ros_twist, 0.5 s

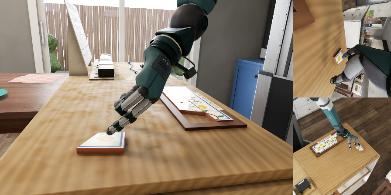R 678 308 57, 67 -26 -70, 25 96 -12, 53, tips 15 0 124, 16 94 126, 6 44 74. Camera 726 674 203, -26 -92 -29, -96 26 3

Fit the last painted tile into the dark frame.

twist: {linear: {x: 0.032, y: 0.057, z: -0.007}, angular: {x: 0.14, y: -0.21, z: 0.02}}
gripper: {position: 0.054}
thumb: {thumb_x: 0.000, thumb_y: 0.000, thumb_z: 0.000}
index: {index_x: 0.000, index_y: 0.000, index_z: 0.000}
middle: {middle_x: 0.000, middle_y: 0.000, middle_z: 0.000}
